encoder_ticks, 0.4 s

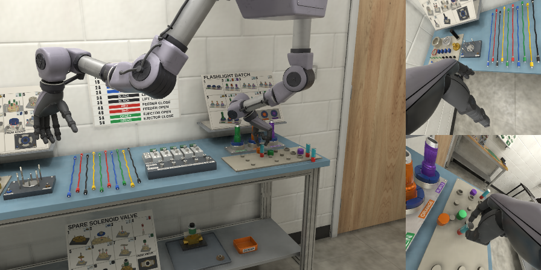R joints -7 -1 74 -24 -96 144, 240 -349 935, 0 1 -100, -77 -64 -1, 9, tips 15 29 124, 22 64 125, 5 44 74, -11 40 66, -27 38 59. L joints 17 27 85 26 -87 3, 492 451 1140, -37 -5 -93, -93 -7 37, 96, tips 15 12 123, 26 -105 124, 5 -106 125, -16 -106 122, -40 -102 103. Torso joints 780. Base. Camera -441 945 1402, 60 -75 -28, -79 -61 -3
1969,2036,2888,1780,952,3682,9,15,29,124,22,64,125,5,44,74,-11,40,66,-27,38,59,2247,2353,3011,2349,1054,2078,96,15,12,123,26,-105,124,5,-106,125,-16,-106,122,-40,-102,103,780,0,0,2048

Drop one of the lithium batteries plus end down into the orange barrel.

1969,2036,2890,1781,950,3682,5,15,32,124,22,59,125,5,44,74,-11,40,65,-27,38,59,2247,2354,3011,2349,1054,2078,96,15,12,123,26,-105,124,5,-106,125,-16,-106,122,-40,-102,103,780,0,0,2048
